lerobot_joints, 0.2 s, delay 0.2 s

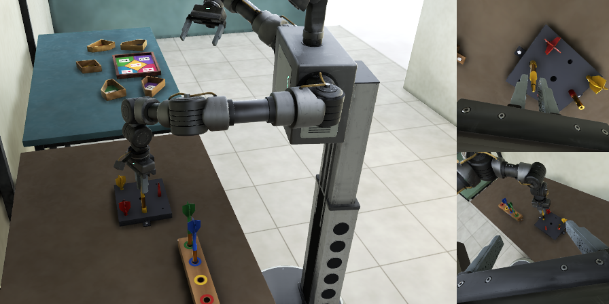R joints 114 52 -57 138 -66 17 -41, 403 -133 533, 38 69 -61, 87 -49 -1, 110. L joints 92 11 -110 69 -72 8 4, 605 141 124, 0 0 -100, 57 -82 0, 19. Torso joints 921. Base. Camera 452 1421 1077, -8 -84 -54, -100 9 2
{"right_j1.pos": 114.0, "right_j2.pos": 51.9, "right_j3.pos": -57.0, "right_j4.pos": 138.3, "right_j5.pos": -66.3, "right_j6.pos": 17.0, "right_j7.pos": -41.5, "right_grip.pos": 100, "left_j1.pos": 91.7, "left_j2.pos": 11.0, "left_j3.pos": -110.2, "left_j4.pos": 69.2, "left_j5.pos": -71.9, "left_j6.pos": 8.5, "left_j7.pos": 4.2, "left_grip.pos": 17, "t1.pos": 920.9, "forward.pos": 0.0, "left.pos": 0.0, "turn_left.pos": 0.0}

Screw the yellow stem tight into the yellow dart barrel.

{"right_j1.pos": 114.2, "right_j2.pos": 51.7, "right_j3.pos": -56.9, "right_j4.pos": 138.1, "right_j5.pos": -66.3, "right_j6.pos": 17.1, "right_j7.pos": -41.5, "right_grip.pos": 100, "left_j1.pos": 92.5, "left_j2.pos": 10.8, "left_j3.pos": -111.7, "left_j4.pos": 69.4, "left_j5.pos": -70.8, "left_j6.pos": 9.7, "left_j7.pos": 6.4, "left_grip.pos": 17, "t1.pos": 921.0, "forward.pos": 0.1, "left.pos": 0.0, "turn_left.pos": 0.0}
